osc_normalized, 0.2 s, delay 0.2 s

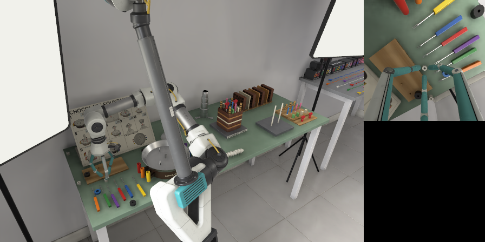R 544 74 41, 0 0 -100, -19 98 0, 25, tips 0 -19 199, 16 9 200, -16 9 200. Base. Camera -339 506 907, 57 -63 -52, -74 -68 1

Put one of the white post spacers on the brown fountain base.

[0.001, 0.005, -0.071, 0.000, 0.000, 0.000, 0.72, 0.000, 0.000, 0.000, 0.000, 0.000, 0.000, 0.000, 0.000, 0.000, 0.000, 0.000, 0.000]
